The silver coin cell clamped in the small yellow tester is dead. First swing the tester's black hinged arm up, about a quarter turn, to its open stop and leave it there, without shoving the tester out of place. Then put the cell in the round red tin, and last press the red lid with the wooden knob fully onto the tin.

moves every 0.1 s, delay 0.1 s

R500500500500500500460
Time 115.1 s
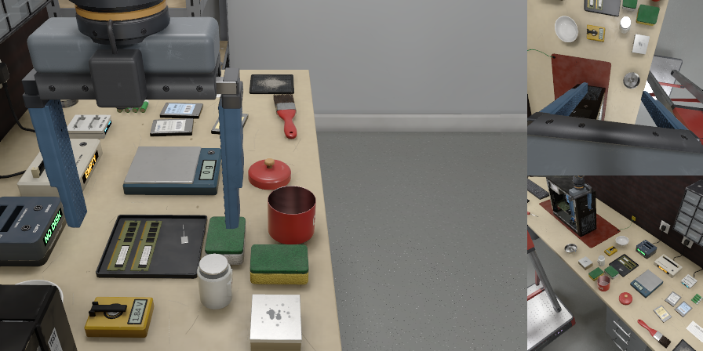C534 R474576343501600500600499499128e577488329

R498505505501496501460
R495514513502490502460
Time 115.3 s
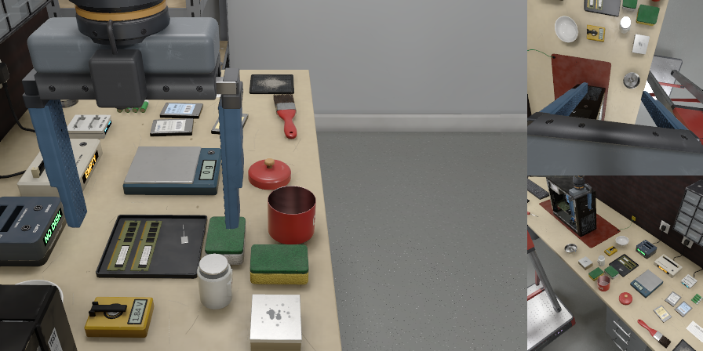C534 R474577343500600500600500500128e577488330

R490524522503483503500
R486532529505477504460
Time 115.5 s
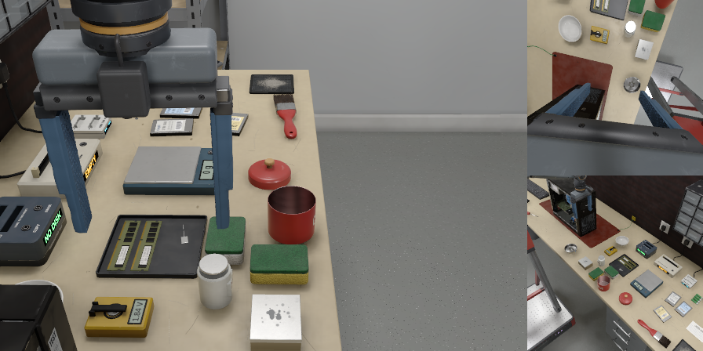C534 R473581347499600502600501510105e576488330

R485536534506474505460
R485537534506473506460
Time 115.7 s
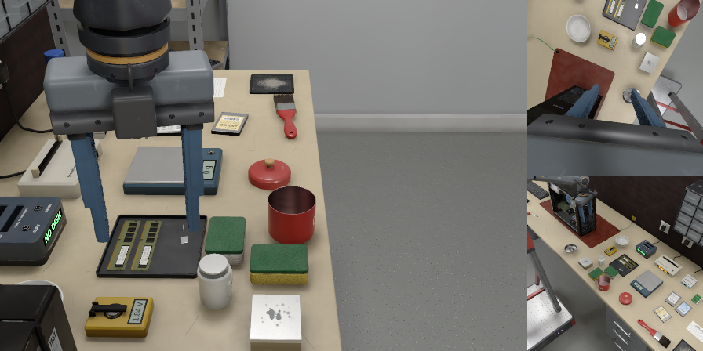C534 R469589354495600505596504528066e574489332

R485538535506473506474
R484538534506473506500
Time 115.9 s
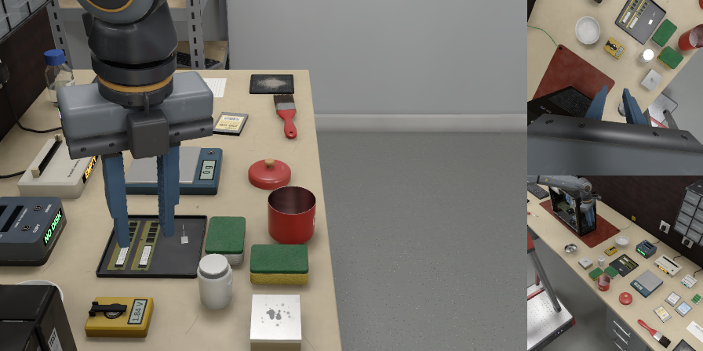C534 R465599363488599507585507552029e569491335

R484537534506473506500
R484537534506473506500
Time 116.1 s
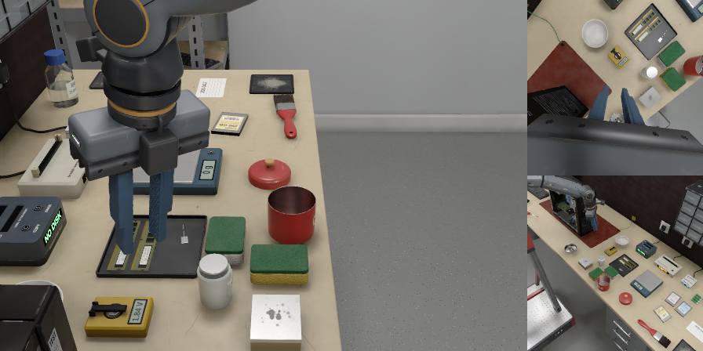C534 R462605369484598507575508565029e568492337

R483538533506473506500
R483540530507472506500
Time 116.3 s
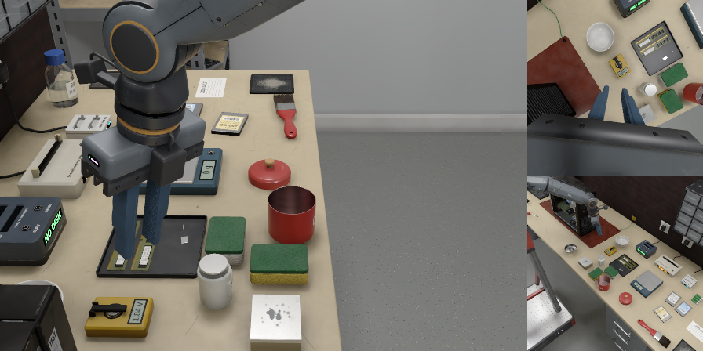C534 R457616377476597507556508583029e562496342

R482542525507472506500
R481544520506473506500
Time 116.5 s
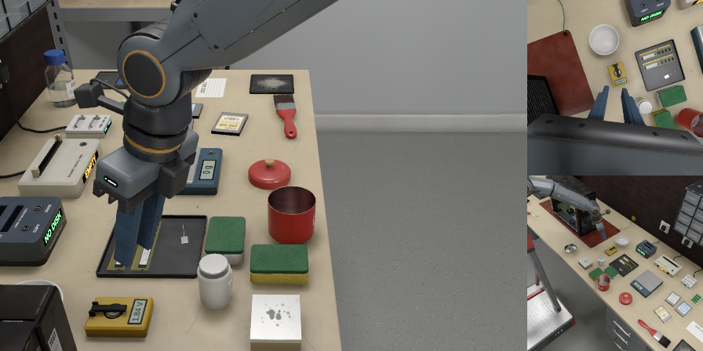C534 R453625383471595506536505593029e557500347

R482540514505476505500
R485534508504480504500
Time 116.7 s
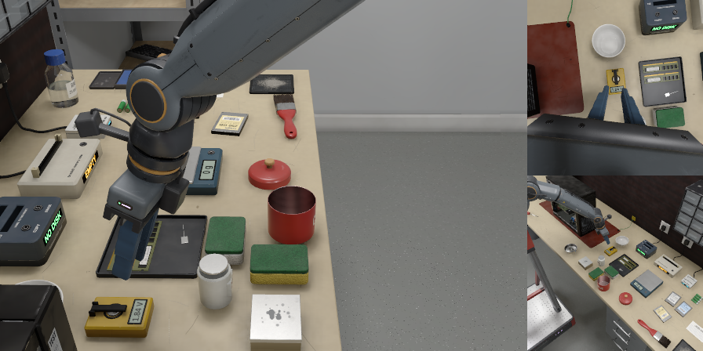C534 R450633386467595503522504598029e554503349

R489525503503486504500
R493517501503491503500
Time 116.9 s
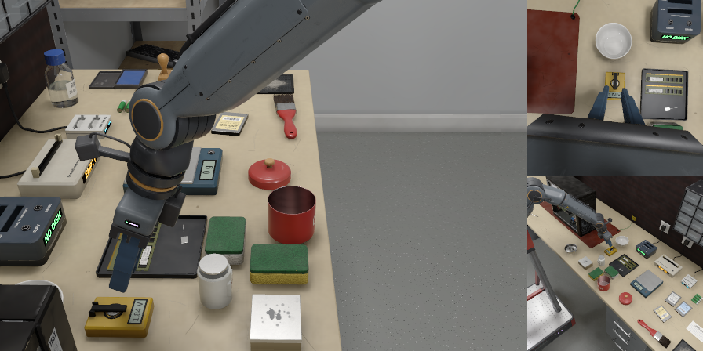C534 R446641387464593501506502600029e548509353

R496508500502495502500
R498504500
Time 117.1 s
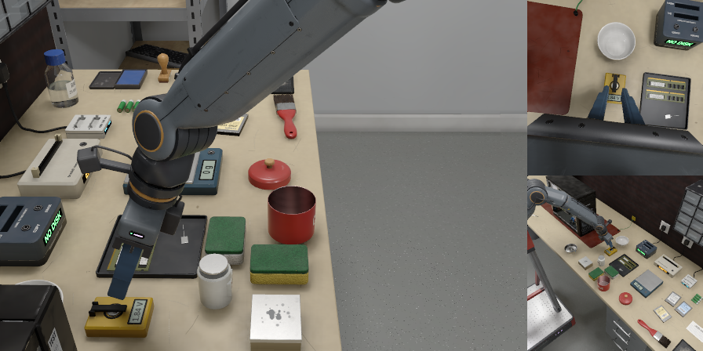C534 R445643387462593501502500600029e547510354

R500501500500499500500
hold
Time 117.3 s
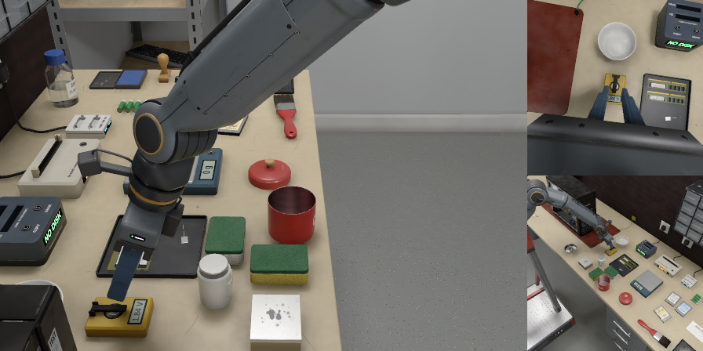C534 R445643387462593500501500600029e547510354

R500499500500500500497
R499506500
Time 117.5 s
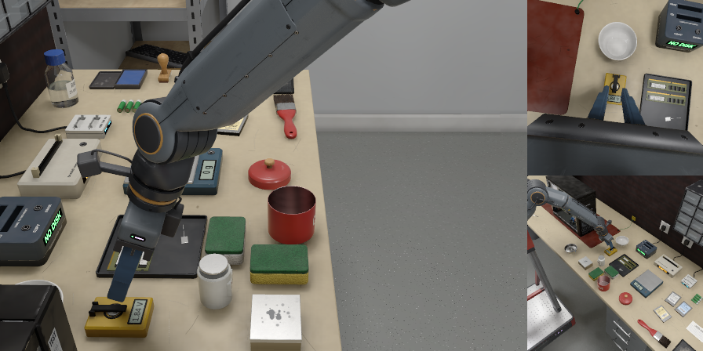C534 R445643387462593500501500600029e547510354

R497518499
R496523499
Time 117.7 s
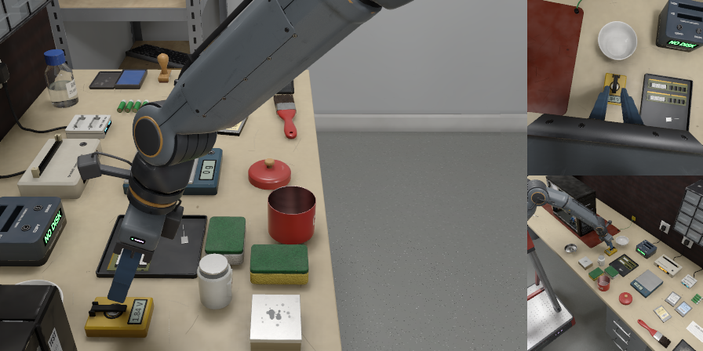C534 R445645387462593500501500600026e546510354

R497520499
R498513500
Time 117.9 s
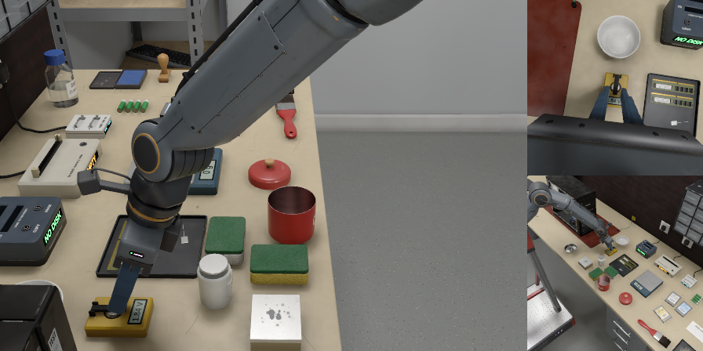C534 R444651387463593500501500600026e542514355

R499508500
R500504500500500500497
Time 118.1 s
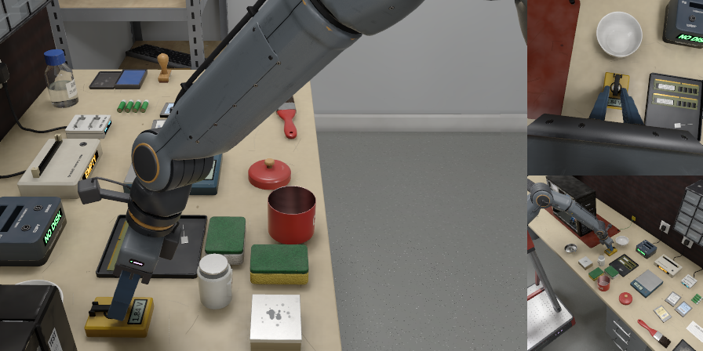C534 R443653387463593500501500600026e541515356

R500501500
hold
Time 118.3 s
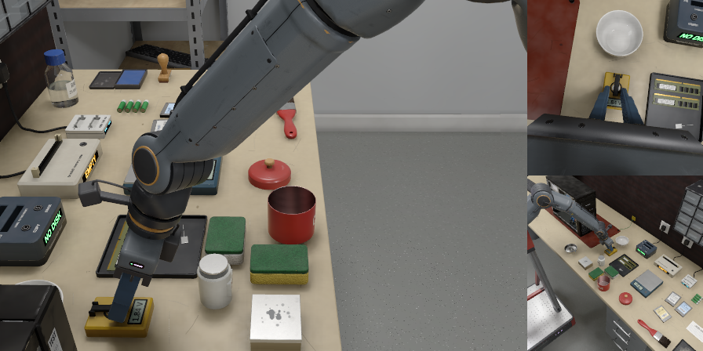C534 R444654387463593500501500600026e541516356

hold
hold
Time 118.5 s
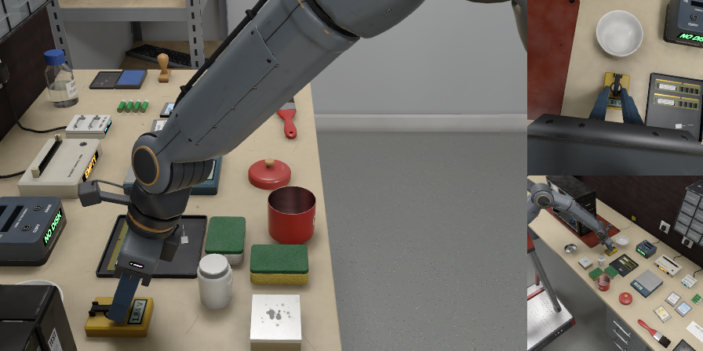C534 R443654387463593500501500600025e541516356

R500500500500500500497
hold
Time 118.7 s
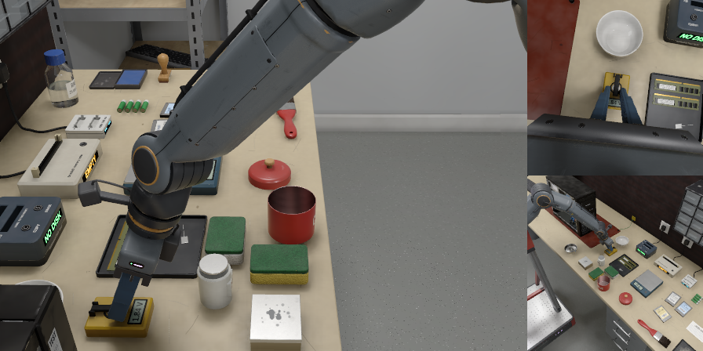C534 R443654387463593500501500600020e541516356

R500500500500500500497
hold
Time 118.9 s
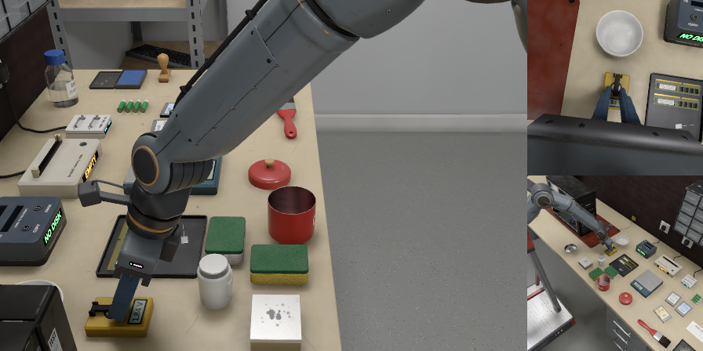C534 R443654387463593500501500600017e541516356

R500500500500500500497
hold
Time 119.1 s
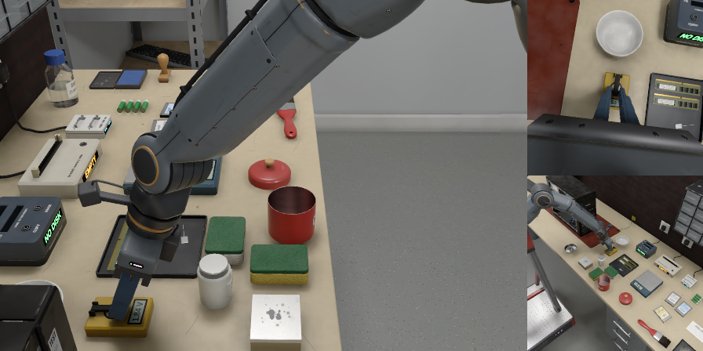C534 R443654387463593500501500600014e541516356

R500500500500500500497
hold
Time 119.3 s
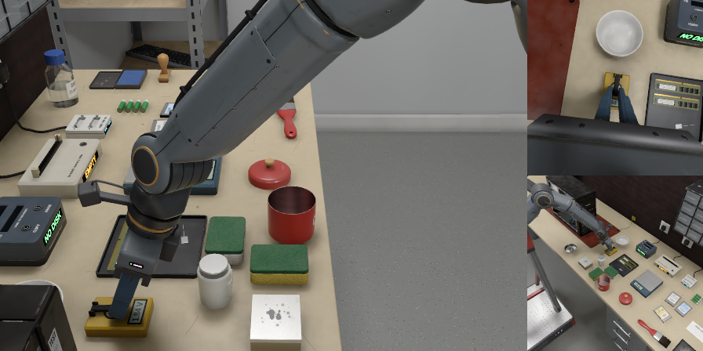C534 R443654387463593500501500600012e541516356

R501499500500500500497
hold
R500499500500500499500
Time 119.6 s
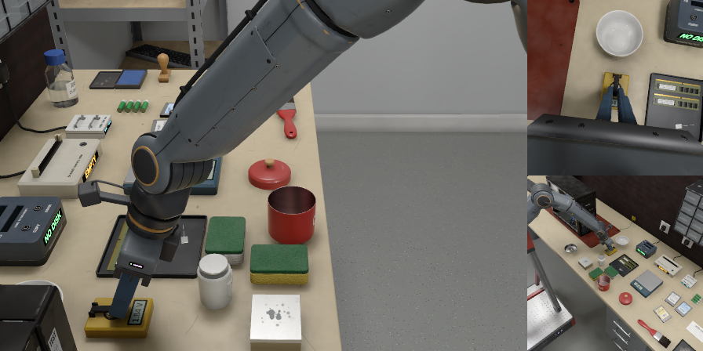C534 R444654387463593500501500600011e541516356

R499498500499500493500
R499496499499500487500
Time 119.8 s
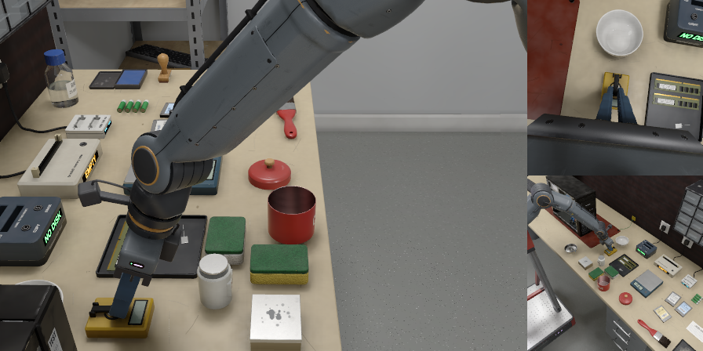C534 R444653386465594500501500600011e540517356

R499495500500500484500
R499494500500500482500
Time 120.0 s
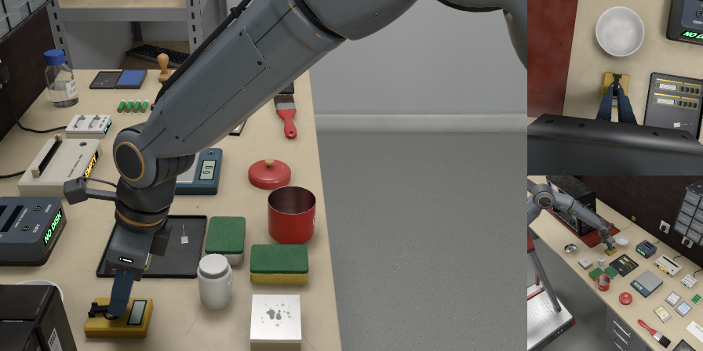C534 R443652386476597500501500600011e537520355

R498494500499500481500
R498494501499500482500
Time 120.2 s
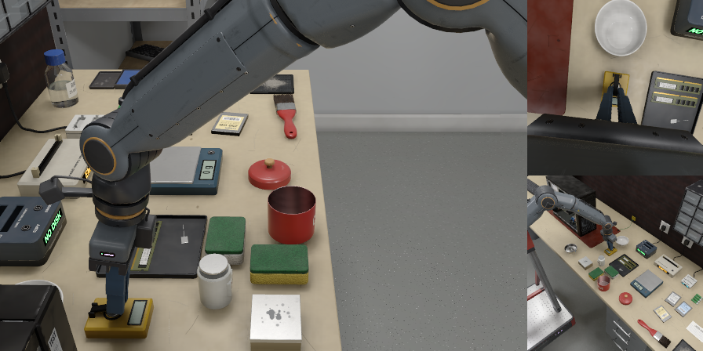C534 R443651386486599500501500600011e535522355

R498495500500500484500
R498496499500500486510
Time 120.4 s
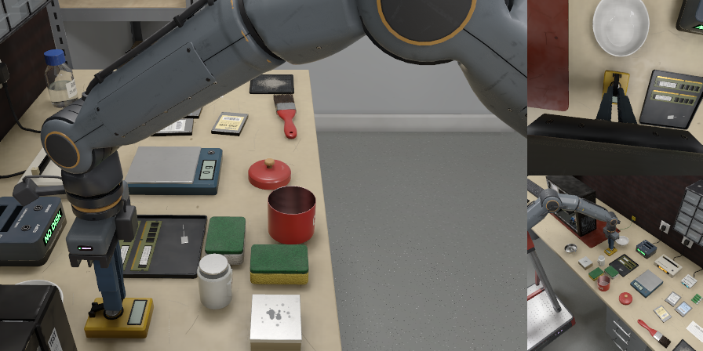C534 R443650387500600499501501600011e530529355

R499498500500500492500
hold
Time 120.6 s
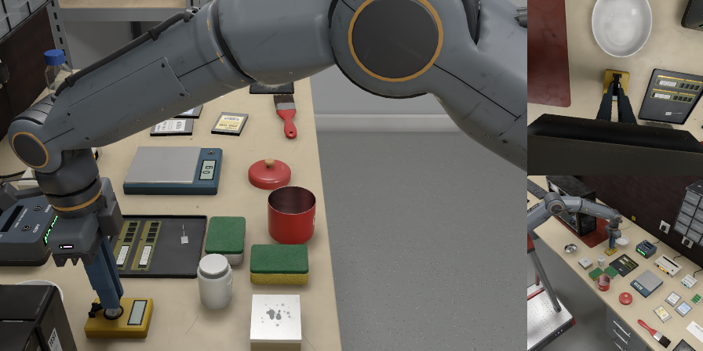C534 R442649387512599500501500600011e525536355

R500500500500500500500
R501501500500500501500
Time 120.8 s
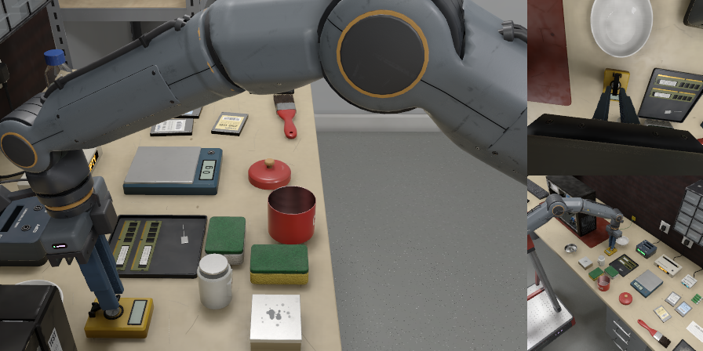C534 R442649387514599500501500600021e524537355

R508504499500500504500
R514507499500500508500
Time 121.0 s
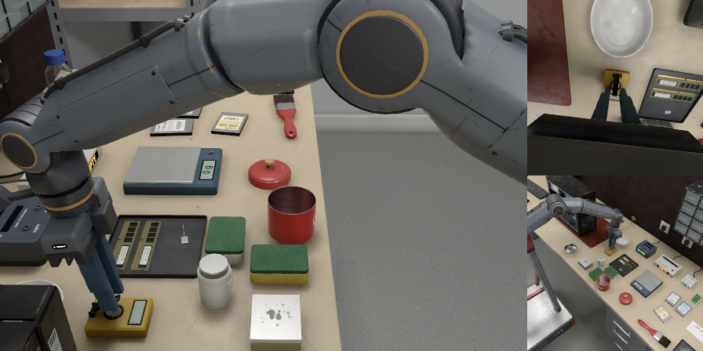C534 R442649387514599500501500600021e525537355

R517508499500500509500
R515507498500500508500
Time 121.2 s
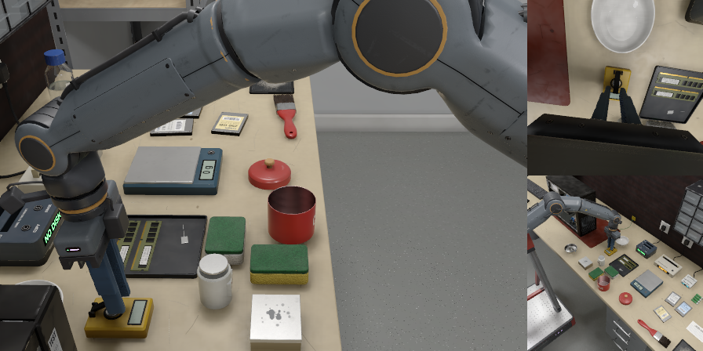C534 R445651387508600500501500600021e528531355

R508504492500500505500
R501500488
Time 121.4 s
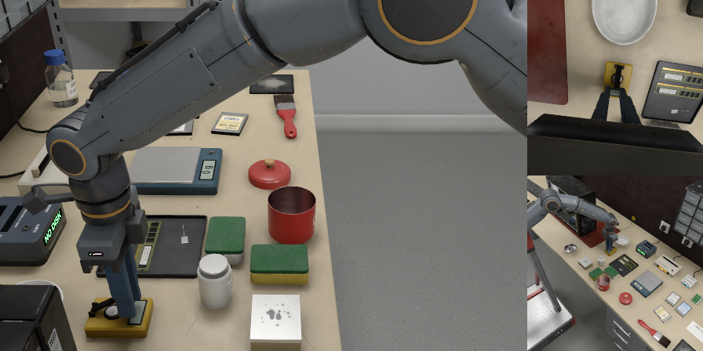C534 R449653386501600500501500600021e533525355

R496496491
R493493497
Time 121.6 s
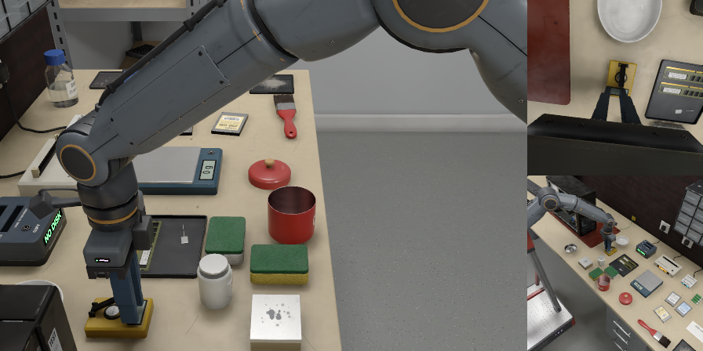C534 R449653384500600500501500600021e533524354

R492490500
R491487501
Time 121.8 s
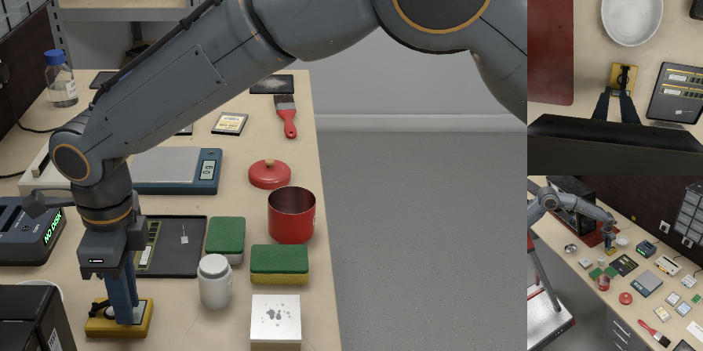C534 R448651383500600500501500600021e532524353

R489487501
R489488500
